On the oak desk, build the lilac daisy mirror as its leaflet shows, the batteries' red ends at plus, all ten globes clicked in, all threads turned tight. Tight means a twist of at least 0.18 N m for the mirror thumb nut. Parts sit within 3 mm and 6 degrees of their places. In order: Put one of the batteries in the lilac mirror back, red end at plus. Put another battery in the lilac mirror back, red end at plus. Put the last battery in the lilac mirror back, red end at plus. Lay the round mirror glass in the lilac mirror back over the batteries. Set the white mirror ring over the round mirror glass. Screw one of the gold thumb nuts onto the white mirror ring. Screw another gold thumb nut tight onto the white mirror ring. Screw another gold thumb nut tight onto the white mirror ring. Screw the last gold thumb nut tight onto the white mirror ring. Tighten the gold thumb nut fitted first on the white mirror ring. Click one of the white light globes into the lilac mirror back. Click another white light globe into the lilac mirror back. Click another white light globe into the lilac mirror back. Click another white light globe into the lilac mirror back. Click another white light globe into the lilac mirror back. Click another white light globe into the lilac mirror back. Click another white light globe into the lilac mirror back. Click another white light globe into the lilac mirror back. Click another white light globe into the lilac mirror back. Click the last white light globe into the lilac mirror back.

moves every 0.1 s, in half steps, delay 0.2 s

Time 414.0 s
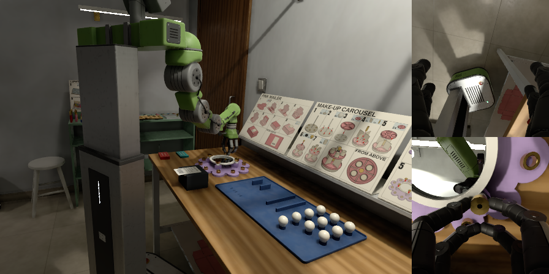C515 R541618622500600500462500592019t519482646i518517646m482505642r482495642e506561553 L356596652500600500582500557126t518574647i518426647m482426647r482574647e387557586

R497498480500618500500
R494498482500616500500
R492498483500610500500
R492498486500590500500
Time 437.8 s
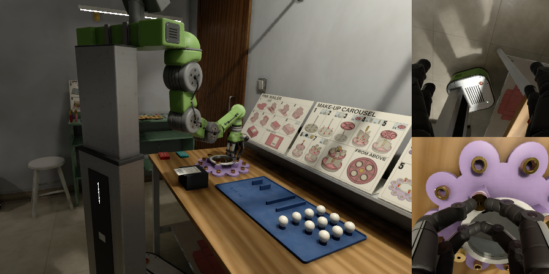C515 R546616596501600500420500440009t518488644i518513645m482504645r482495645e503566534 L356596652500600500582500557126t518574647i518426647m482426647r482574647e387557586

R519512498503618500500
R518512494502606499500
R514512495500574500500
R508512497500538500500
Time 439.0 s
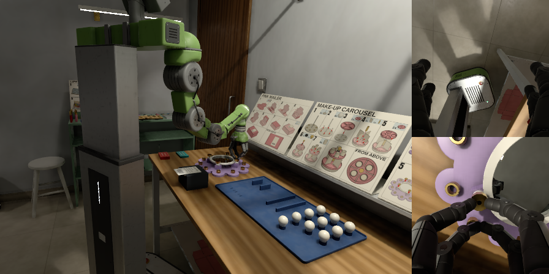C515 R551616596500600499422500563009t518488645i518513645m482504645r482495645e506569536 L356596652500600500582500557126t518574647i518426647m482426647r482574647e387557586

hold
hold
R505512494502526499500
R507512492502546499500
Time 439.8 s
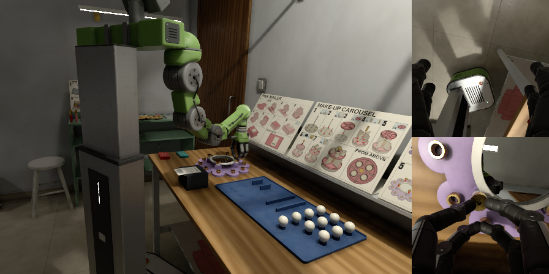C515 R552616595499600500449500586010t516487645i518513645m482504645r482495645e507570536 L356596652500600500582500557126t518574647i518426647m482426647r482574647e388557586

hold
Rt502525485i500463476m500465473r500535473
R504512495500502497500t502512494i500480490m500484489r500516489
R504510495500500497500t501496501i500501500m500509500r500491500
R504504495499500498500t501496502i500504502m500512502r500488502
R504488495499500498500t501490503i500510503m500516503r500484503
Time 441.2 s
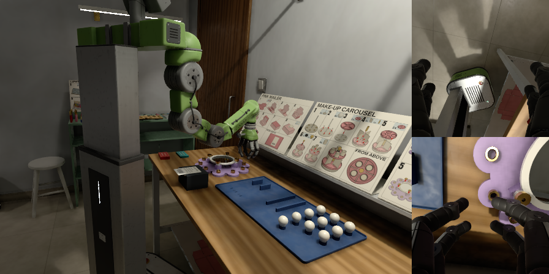C515 R562607576500600501440500580029t519478647i518523647m482521647r482478647e508568527 L356596652500600500582500557126t518574647i518426647m482426647r482574647e387557586

R551500399499484498500
R551500399499484498500
R550500397499484498500
R550500397497484500500
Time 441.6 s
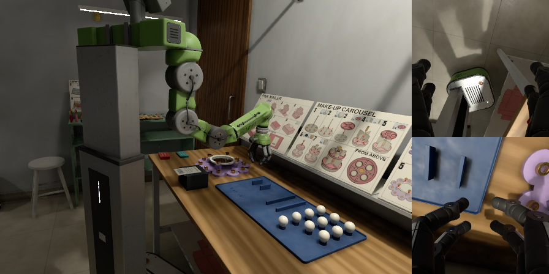C515 R573607555500600501431499572029t519478647i518522647m482522647r482478647e509568518 L356596652500600500582500557126t518574647i518426647m482426647r482574647e387557586

R550500400497484500500
R550500400499484498500
R551498399500486500500
R551498399499486498500
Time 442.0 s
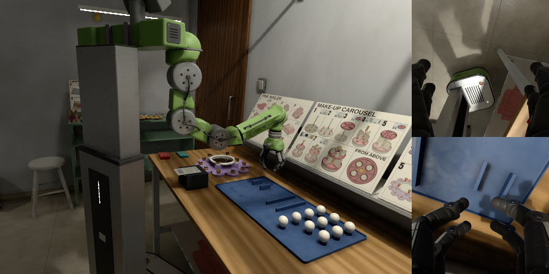C515 R583608535500600500423500564029t519478647i518522647m482522647r482478647e513566512 L356596652500600500582500557126t518574647i518426647m482426647r482574647e387557586

R550498400499484498500
R550500400499484498500
R550498400499484498500e539476465
R550498400499484498500
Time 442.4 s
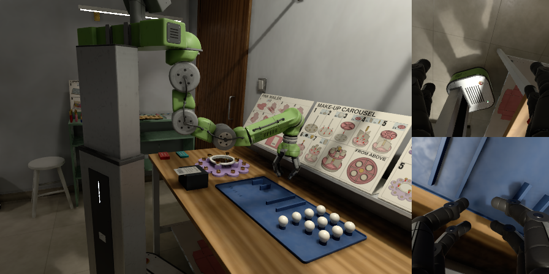C515 R594607514500600501416499555029t519478647i518522647m482522647r482478647e519564505 L356596652500600500582500557126t518574647i518426647m482426647r482574647e387557586

R548498398499484498500
R548502398499484498500
R550504400499486498500
R548510404499486498500
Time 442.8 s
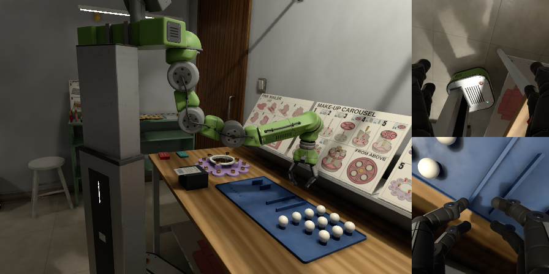C515 R605608493499600501411499545028t519478647i518522647m482522647r482478647e528559498 L356596652500600500582500557126t518574647i518426647m482426647r482574647e387556586

R544518412499486498500
R528526441
R514530472498496497500
R502522493
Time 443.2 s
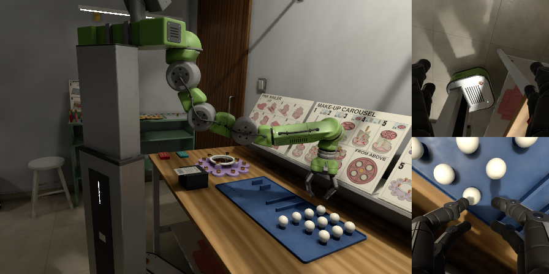C515 R614611475499600501407499536028t519478647i518522647m482522647r482478647e538553489 L357596652500600500582500557126t518574647i518426647m482426647r482574647e387556586

R500508500
R498502501
hold
R499498498502500499500
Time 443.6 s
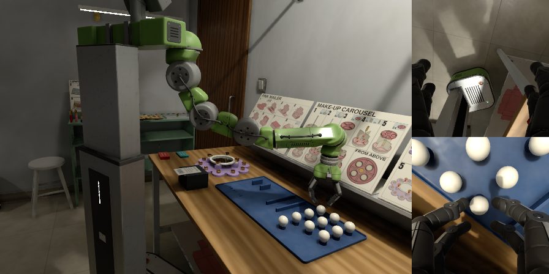C515 R615615473500600499406500535028t519478647i518522647m482522647r482478647e540553487 L357596652500600500582500557126t518574647i518426647m482426647r482574647e388556586

hold
hold
hold
hold
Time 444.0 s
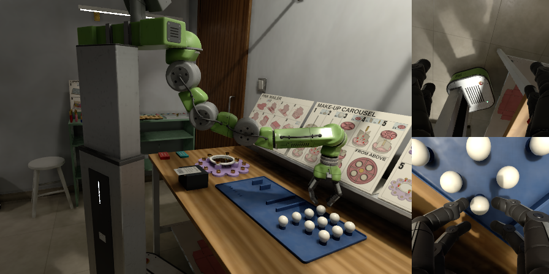C515 R615615473500600500406500535028t519478647i518522647m482522647r482478647e540553487 L357596652500600500582500557126t518574647i518426647m482426647r482574647e388556586

R497498502
hold
hold
R497498500
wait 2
R499514498e503516500
R499528498
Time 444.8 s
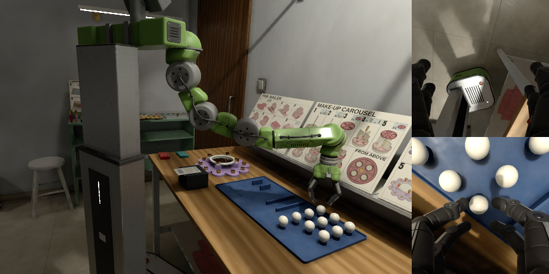C515 R615615473500600500406500535028t519478647i518522647m482522647r482478647e539553487 L357596652500600500582500557126t518574647i518426647m482426647r482574647e388556586

R499536498
R500530500
R497522500
hold
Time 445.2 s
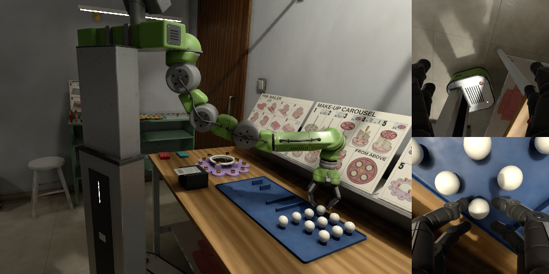C515 R615619473500600500406500535028t519478647i518522647m482522647r482478647e540556487 L357596652500600500582500557126t518574647i518426647m482426647r482574647e387557586

hold
Rt500503500i500496500m500497500r500503500
Rt500506500i500494500m500495500r500505500
Rm500495500r500505500
Rt500506500i500494500m500494500r500506500
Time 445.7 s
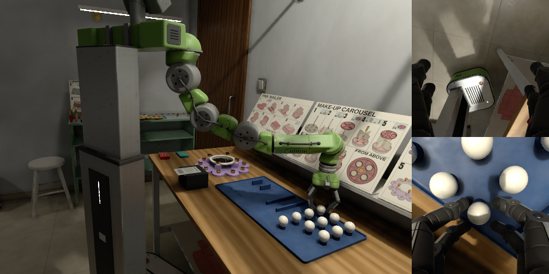C515 R615622473500600500406500535027t519478647i518522647m482521647r482479647e540557487 L356596652500600500582500557126t518574647i518426647m482426647r482574647e387557586

Rt500506500i500494500m500494500r500506500
Rt500506500i500494500m500494500r500506500
Rt500506500i500494500m500494500r500506500
Rt500501500i500494500m500494500r500501500
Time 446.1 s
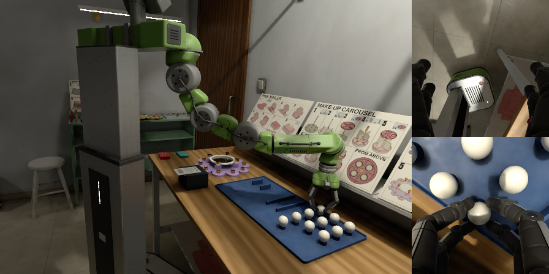C515 R615622473500600500406500535012t519486647i518514647m482514647r482485647e540557487 L357596652500600500582500557126t518574647i518426647m482426647r482574647e387557586

Rt500503498i500495498m500495498r500505498
Rt500509496i500489494m500488494r500513494
Rt500514493i500483491m500483491r500520490
Rt500513494i500482490m500481490r500521490
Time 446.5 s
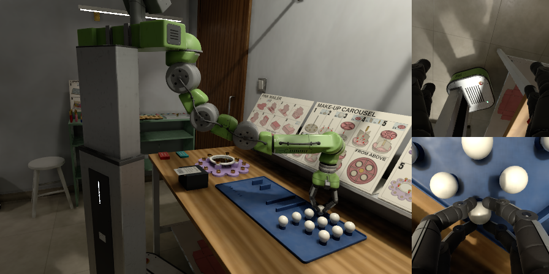C515 R615622473500600500406500535006t519488647i518510648m482511648r482487647e540557487 L356596652500600500582500557126t518574647i518426647m482426647r482574647e387557586

R499494498
R499480498
R498458501
R493432508500494500500
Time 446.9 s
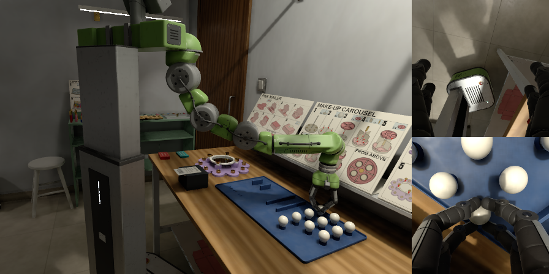C515 R615622473500600500406500535000t520494645i518509646m482509646r482488647e540557487 L357596652500600500582500557126t518574647i518426647m482426647r482574647e387557586

R484414522500490500500
R469416546500486500500
R455434569500486503500
R446458584500486503500
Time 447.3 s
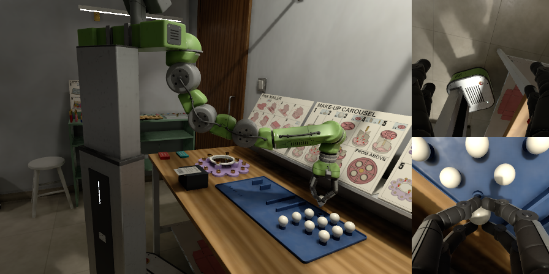C515 R614610475501600500405501532000t520495645i518508646m482509646r482488647e538554488 L357596652500600500582500557126t518574647i518426647m482426647r482574647e387557586

R443476593501486502500
R440492596501486502500
R440498596500486503500
R438500594500488503500
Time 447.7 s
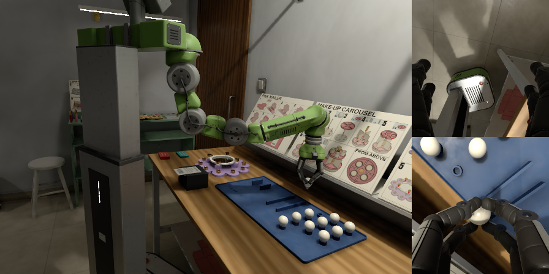C515 R604600491501600500403501522000t520495645i518508646m482509646r482488647e529556496 L356596652500600500582500557126t518574647i518426647m482426647r482574647e387557586

R440500596501488502500
R438500597502488503500
R440500596502488503500
R440500596501488502500
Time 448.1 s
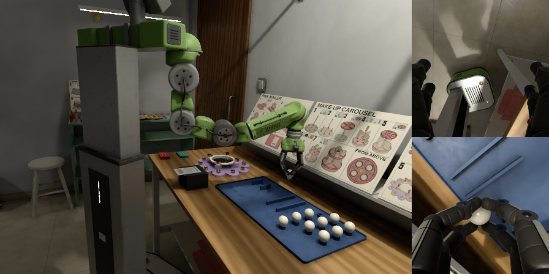C515 R592600510501600499401501514000t520495645i518508646m482509646r482488647e518559503 L356596652500600500582500557126t518574647i518426647m482426647r482574647e387557586

R440500596501488502500
R440500596501488502500
R440500596501488502500
R440500593501488502500
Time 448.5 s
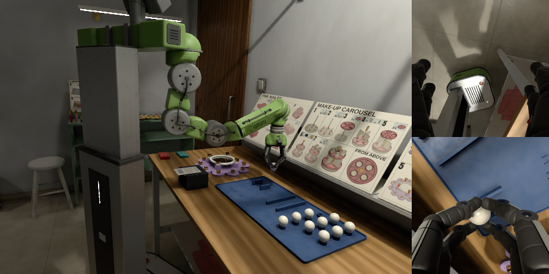C515 R580600530501600499400501505000t520495645i518508646m482509646r482488647e510561509 L356596652500600500582500557126t518574647i518426647m482426647r482574647e387557586

R440500593501488502500
R440500593501488502500
R440500593501488502500
R440500593501488502500
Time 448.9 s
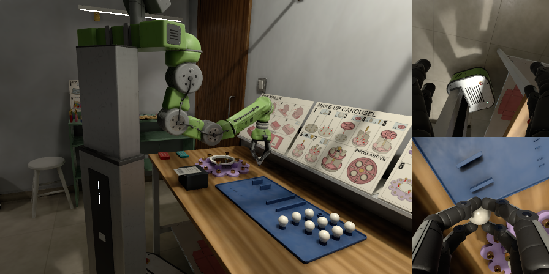C515 R568600550501600499400501497000t520495645i518508646m482509646r482488647e504562514 L356596652500600500582500557126t518574647i518426647m482426647r482574647e387557586

R440500593501488502500
R441498595503488500500
R441500595503488500500
R442498592503488500500
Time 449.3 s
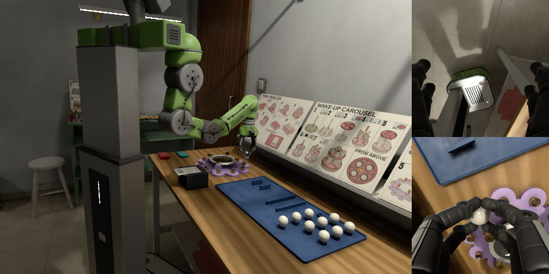C515 R555600569500600499401500488000t520495645i518508646m482509646r482488647e502562521 L356596652500600500582500557126t518574647i518426647m482426647r482574647e387557586

R442498592501488502500
R442498592501488502500
R443498593503488500500
R442498592503488500500
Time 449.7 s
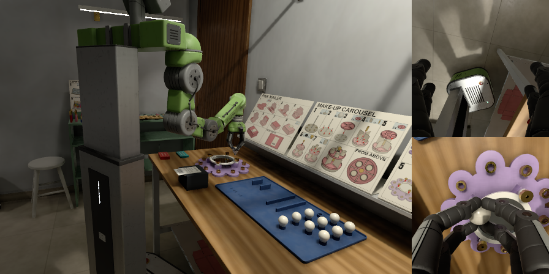C515 R543600589500600499402500480000t520495645i518508646m482509646r482488647e501562530 L356596652500600500582500557126t518574647i518426647m482426647r482574647e387557586

R442498592503488500500
R443500591503488500500
R446504588503488500500
R449510581503490500500
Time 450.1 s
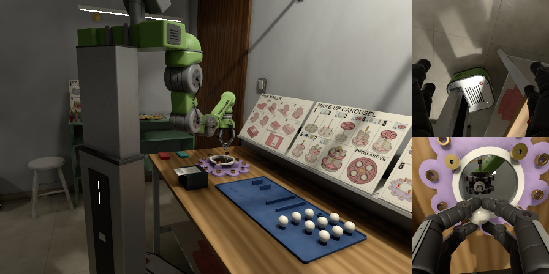C515 R530600609500600499404500471000t520495645i518508646m482509646r482488647e499560543 L356596652500600500582500557126t518574647i518426647m482426647r482574647e387557586

R453518573503490500500
R469524551
R482526529504496499500
R494520509
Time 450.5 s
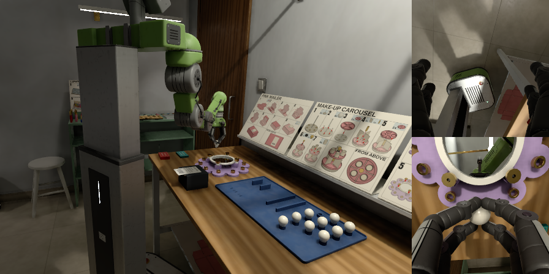C515 R519603626500600499407499464000t520495645i518508646m482509646r482488647e497557555 L356596652500600500582500557126t518574647i518426647m482426647r482574647e387557586

R498510501
R502500499
Re500466500
Re500466500
